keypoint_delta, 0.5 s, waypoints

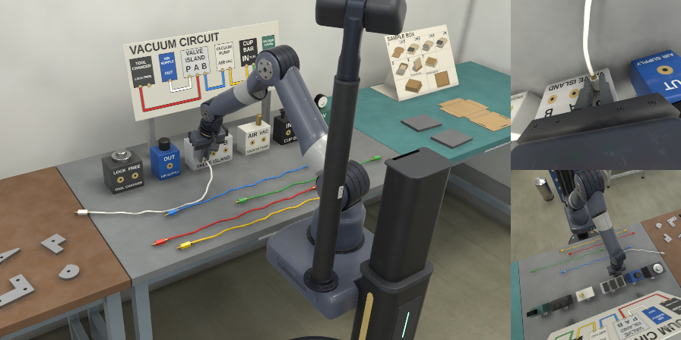R -145 948 1650, -18 94 27, -84 0 -55, 15. Base. Camera 1867, 2 52 86, 100 -4 0

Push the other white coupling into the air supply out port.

R499500499510500509490500496 B500500500
